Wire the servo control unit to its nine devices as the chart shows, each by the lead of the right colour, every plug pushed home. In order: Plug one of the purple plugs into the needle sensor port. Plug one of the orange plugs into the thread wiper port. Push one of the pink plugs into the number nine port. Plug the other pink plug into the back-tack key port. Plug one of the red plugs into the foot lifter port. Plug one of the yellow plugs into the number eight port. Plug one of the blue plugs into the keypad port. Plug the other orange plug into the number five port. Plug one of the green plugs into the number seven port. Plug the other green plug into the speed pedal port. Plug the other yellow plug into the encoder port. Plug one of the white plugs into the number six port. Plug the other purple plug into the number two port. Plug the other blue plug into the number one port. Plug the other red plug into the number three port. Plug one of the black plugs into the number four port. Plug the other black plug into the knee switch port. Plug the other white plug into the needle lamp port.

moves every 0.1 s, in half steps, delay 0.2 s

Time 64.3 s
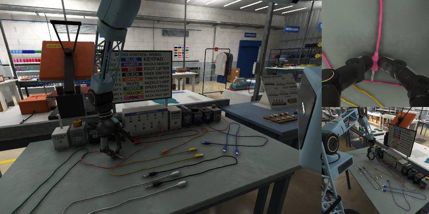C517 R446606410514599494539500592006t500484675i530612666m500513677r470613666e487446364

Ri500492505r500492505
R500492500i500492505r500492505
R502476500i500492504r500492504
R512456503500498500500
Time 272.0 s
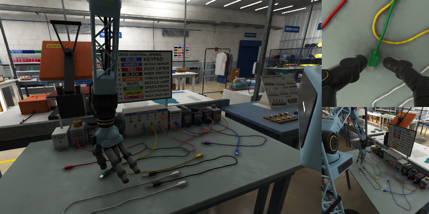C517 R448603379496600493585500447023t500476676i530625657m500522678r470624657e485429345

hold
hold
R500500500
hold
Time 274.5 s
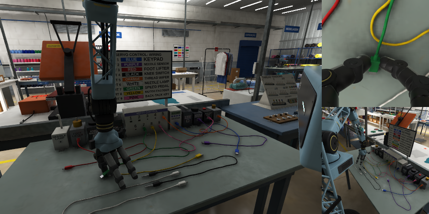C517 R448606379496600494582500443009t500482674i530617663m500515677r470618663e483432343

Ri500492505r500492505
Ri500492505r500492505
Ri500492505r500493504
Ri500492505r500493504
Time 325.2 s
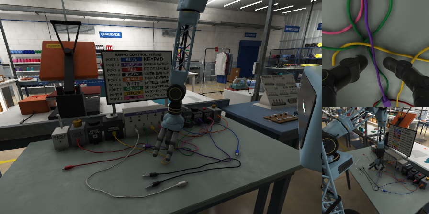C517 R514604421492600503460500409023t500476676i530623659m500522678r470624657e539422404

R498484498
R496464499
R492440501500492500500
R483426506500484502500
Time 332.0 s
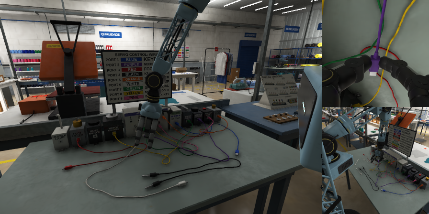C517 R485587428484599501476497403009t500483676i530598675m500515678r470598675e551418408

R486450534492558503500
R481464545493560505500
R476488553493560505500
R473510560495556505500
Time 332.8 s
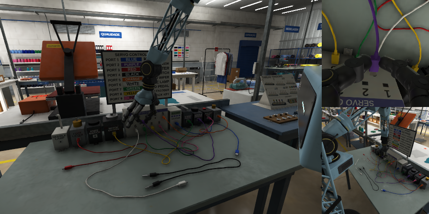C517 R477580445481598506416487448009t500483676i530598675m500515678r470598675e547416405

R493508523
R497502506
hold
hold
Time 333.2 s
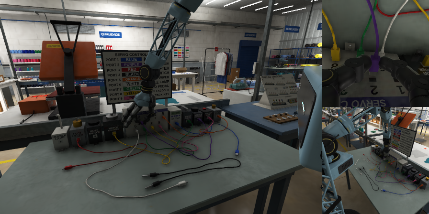C517 R474584452481598507412486454009t500483676i530598675m500515678r470598675e545423408

hold
hold
hold
Ri500509494r500509494
Ri500516490r500516490
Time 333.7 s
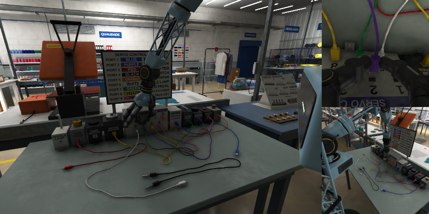C517 R474584452481598507413486453009t500483676i530598675m500515678r470598675e545423408

Ri500516490r500516490
Ri500515489r500515489
Ri500515488r500515488
hold
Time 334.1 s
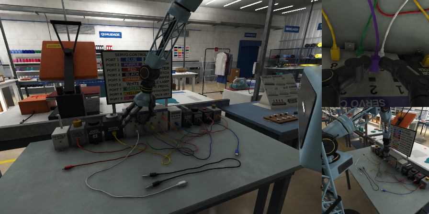C517 R474584452481598507413486453009t500483676i530613666m500515678r470613666e545423408

hold
hold
hold
R498500502502500500500
R495498507506502497500
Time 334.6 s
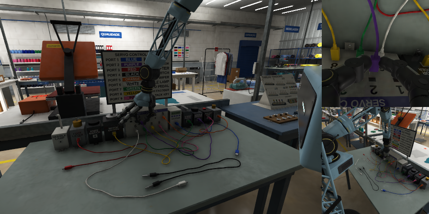C517 R474584452481598507413486453009t500483676i530626656m500515678r470626656e545423408

R491498511508502497500
R492498513506502497500
R494500513
R498500514
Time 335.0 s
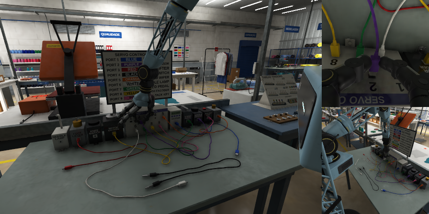C517 R473584454482598511412489454009t500483676i530626656m500515678r470626656e541422405

R497500510
hold
hold
hold
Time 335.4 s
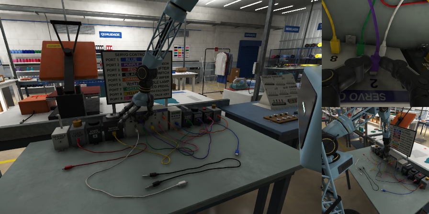C517 R473584456483598511412490454009t500483676i530626656m500515678r470626656e541423406

R497498506502498500500
R496498513502496500500
R494500517502496502500
R494500519502496502500
R492498519502496502500
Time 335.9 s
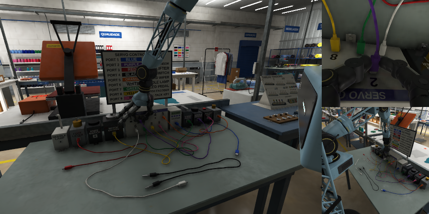C517 R472584456483598511412490453009t500483676i530626656m500515678r470626656e540424406

hold
hold
hold
hold
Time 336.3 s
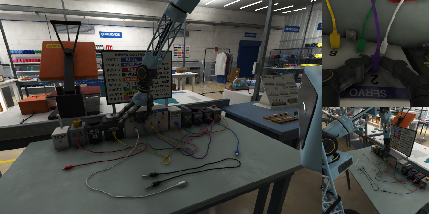C517 R472584458482598511414490451009t500483675i530626656m500515678r470626656e541425407

R500494502t500521490m500467483
R503488492t500507497m500488496
R509474475500504500500t500499500m500499500
R515460458500510500500m500501500
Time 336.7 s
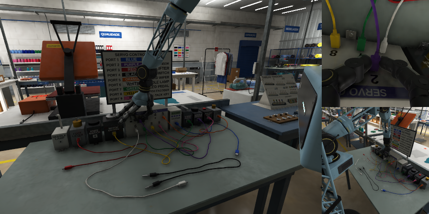C517 R472583458482598512414490451010t500482676i530626656m500515678r470626656e542424407

R520456437500526500500
R527470428500544498500t500497500m500505500
R542484428500558498500t500493500i500499501m500507500r500499501
R559490436500564498500t500494500
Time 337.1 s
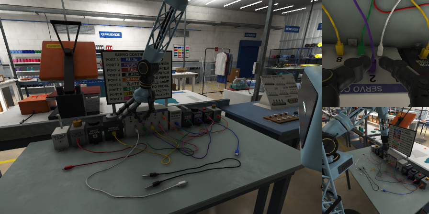C517 R476576447484598515406490467012t500481676i530626656m500516678r470626656e536411396

R571496453498568498500
R575502469498568496500
R574508477498568496500
R572508481498568496500
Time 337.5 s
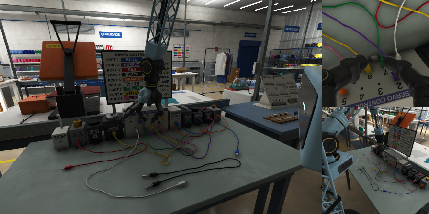C517 R490575436493598520402490515023t500476676i530625656m500522678r470625656e526403381

R571506485498570496500
R569506487498568496500
R567508488498568498500
R567508488498568498500
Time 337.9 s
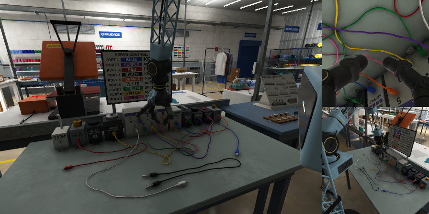C517 R503576433503598519417492555023t500476676i530625657m500522678r470625657e521402375

R567506490498568498500
R565506490496568499500
R565506490496568499500
R565506490498566498500
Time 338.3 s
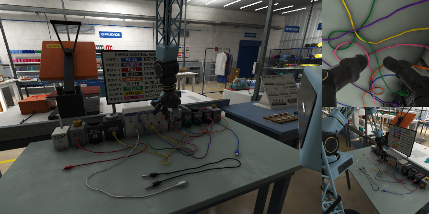C517 R517577431512598514454493588023t500476676i530625657m500522678r470625657e518403373

R565508490498566500500
R565508488498568500500
R567506490496568500500
R567506490496566500500
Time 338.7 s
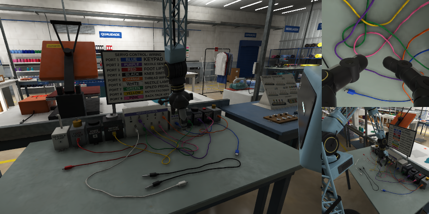C517 R531578428516599505501494600023t500476676i530625657m500522678r470625657e518405375

R567504492498568502500
R569506491498568502500
R569506489498568502500
R571506487498566502500
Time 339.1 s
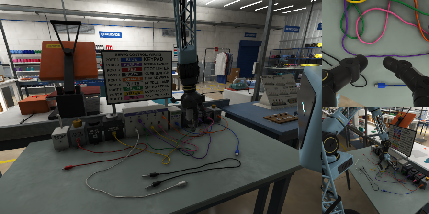C517 R547580426515599495555496584023t500476676i530625657m500522678r470625657e524406382

R573506487498568502500
R577506487498568502500
R579506486498568502500
R581506486498566502500e555504540
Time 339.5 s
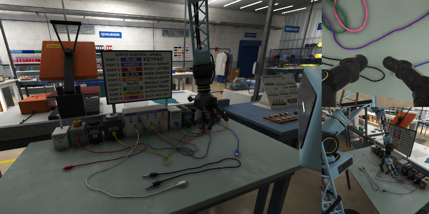C517 R560581423510599488585498553023t500476676i530625657m500522678r470625657e531406388

R585510484498566502500
R589514483500566502500
R589522483500564502500
R583532484500560502500
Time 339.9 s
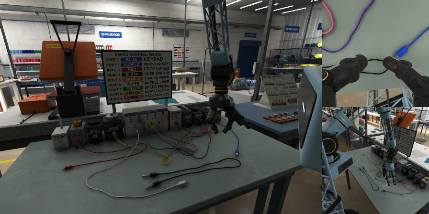C517 R576583420502599484600499507023t500476676i530625657m500522678r470625657e543407396

R565544486500546502500
R547550488500532500500
R529548490500518500500
R517538494
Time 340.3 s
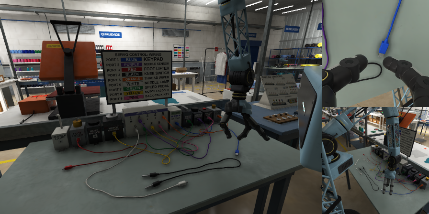C517 R592590417495599485595501468023t500476676i530625657m500522678r470625657e560411407

R508520497
hold
hold
hold
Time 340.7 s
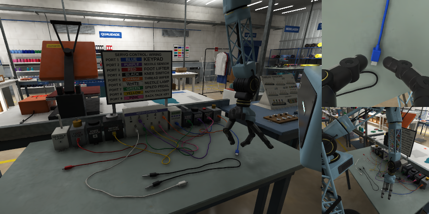C517 R595597416494599485593500463023t500476676i530625657m500522678r470625657e568417413

R501512494
R501522490
R503532488
R501536492500502500500
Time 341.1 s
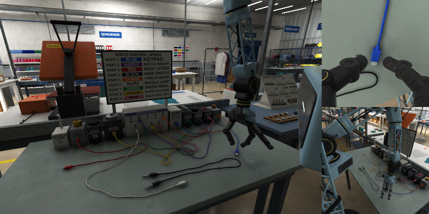C517 R595598415494599486593500463023t500476676i530625657m500522678r470625657e569418413

R500532496
R500522500
R500510500
Re496504500
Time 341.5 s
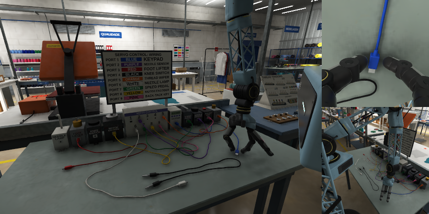C517 R595605414494599485593500463023t500476676i530625657m500522678r470625657e574424418

hold
Rm500501500
Rt500501500m500499500
R500502500t500504500m500495500
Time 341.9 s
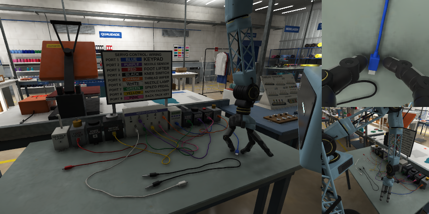C517 R595606414494599486593500463023t500475675i530625657m500522678r470625657e573424417

R500500500m500496500
Rm500495500
Rt500504500m500495500
Rt500504500
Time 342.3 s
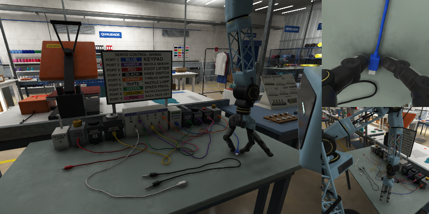C517 R595606414494599486593500463017t500478675i530625657m500518678r470625657e573424417

Rt500501500m500499500
Rt500509497i500497503m500485494r500497502
Rt500518492i500493506m500471485r500494505
Rt500527486i500493506m500461476r500493506
Ri500492506m500463478r500492506
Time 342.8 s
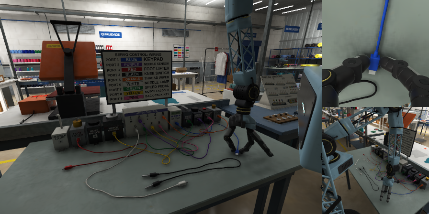C517 R595605414494599486593500463012t500480676i530625657m500515678r470624657e573424417

Rt500527487i500492506r500492506
Ri500492506m500463479r500492506
Ri500492505r500492505
Ri500492505r500492505
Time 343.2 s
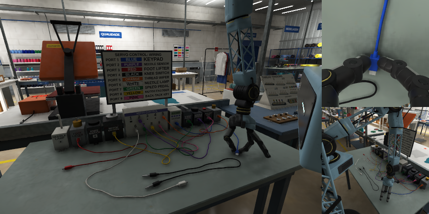C517 R595606414494599486593500463009t500481675i530614666m500513676r470614665e573424417

Ri500492505r500492505
R500498500i500492505r500492505
R500484500i500493504r500492505
R496466500500498498500
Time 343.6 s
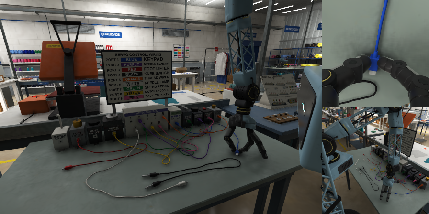C517 R595606414494599486593500463009t500481675i530606671m500513676r470606671e573424417

R488444501500488498500
R476428503500476500500
R463418507500460500500i500498501r500500499
R455416508500446498500
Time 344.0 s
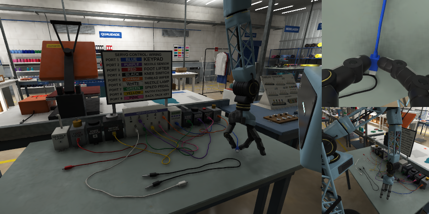C517 R594599414495599485594500466009t500481675i530599675m500513676r470598675e568419414

R441428509500440498500r500499500
R431444513500438498500r500497501
R427464513498438498500
R423476513498438498500
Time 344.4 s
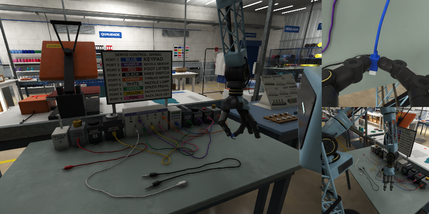C517 R584581416501599485600500505009t500481675i530598676m500513676r470597675e550403397

R423488513500440500500
R425494513500440500500
R429498513500440500500
R427498513500440500500
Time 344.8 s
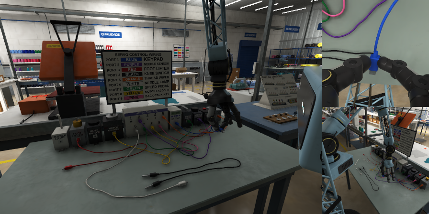C517 R568577419508599487588499547009t500481675i530598676m500513676r470595676e538401388

R431498511500440500500
R433498510500440500500
R433498510500440500500
R433498510502440500500
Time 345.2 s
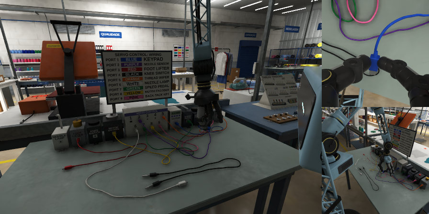C517 R554576421513599491559500581009t500481675i530598676m500513676r470595676e529402382

R435498512502440500500
R437498510500440500500
R437500510500440500500
R435498510500440500500
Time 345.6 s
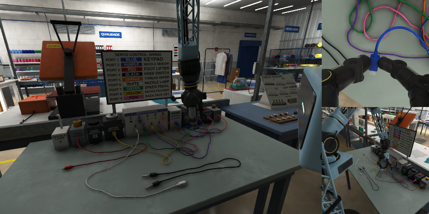C517 R542576424515599497525499597009t500481675i530598676m500513676r470595676e525402378

R437498510502440500500
R437498510502440502500
R437498510500440502500
R437498512500440500500
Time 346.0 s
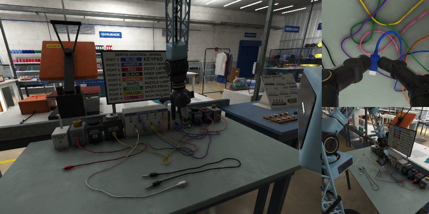C517 R528576426515599504481499598008t500481675i530598676m500513676r470595676e521402374

R437498512500440500500
R435500510500440500500
R435498512500442500500
R433498512500442500500
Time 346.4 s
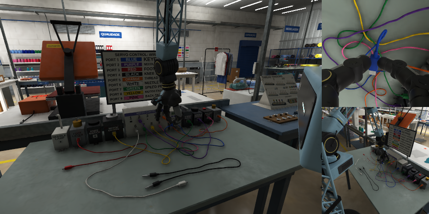C517 R513575428512599510436500577009t500481675i530598676m500513676r470595676e520402373

R433498512500440502500t500527487i500499500m500464480
R433498512500440502500
R429496513500440502500
R427498513500440500500i500498500
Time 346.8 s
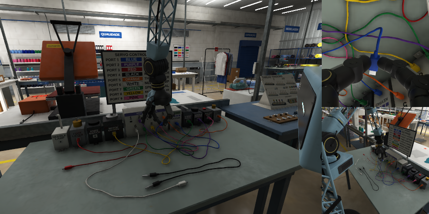C517 R501575431507599513412500548009t500481675i530597676m500513677r470595676e520403375

R423500515500440500500
R422504520500440502500
R417510526500440502500
R417516532500442502500
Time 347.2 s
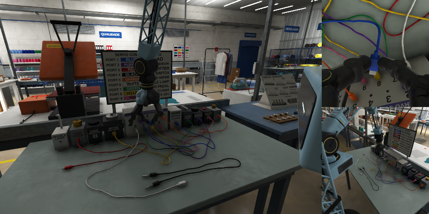C517 R486575434501599515400501506009t500482675i530595676m500513677r470595676e521406379

R424528538500450502500e502556548
R437534544500460502500e500562548
R455530544500476502500e499554538
R472520538e501538526
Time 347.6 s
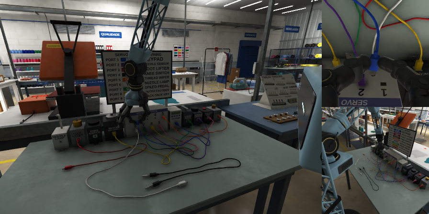C517 R467580441495599513408500462008t500482675i530594676m500513677r470595676e522418390

R488508520
R497502506
hold
hold
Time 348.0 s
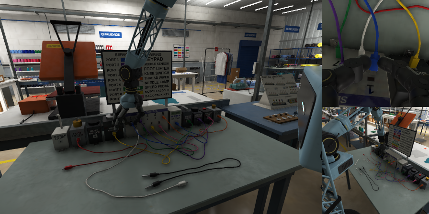C517 R462583447493599512411500455008t500482675i530594676m500513677r470595676e522423394

Ri500507497r500509496
Ri500516491r500516491
Ri500516491r500516491
Ri500516490r500516490
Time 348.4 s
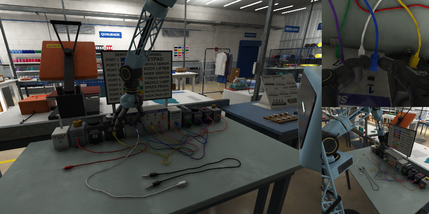C517 R462583447493599513410499456008t500482675i530601673m500513677r470602673e522423394

Ri500513491r500515489
Ri500511492r500513489
Ri500509493r500509492
hold
